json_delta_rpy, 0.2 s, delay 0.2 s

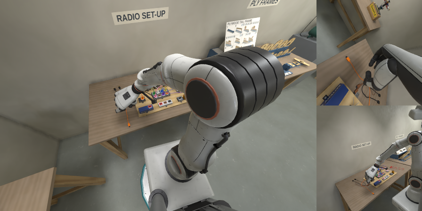R 458 244 122, 36 15 -92, -35 94 2, 8, tips 24 45 155, 25 88 156, 9 61 105, -14 58 94, -31 55 84. Base. Camera 11 139 715, 57 -15 -81, -25 -97 0

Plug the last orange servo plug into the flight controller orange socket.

{"arm": {"position": {"x": -8.5, "y": 10.4, "z": -13.0}, "rotation": {"roll": -3.4, "pitch": 7.5, "yaw": 0.4}}}
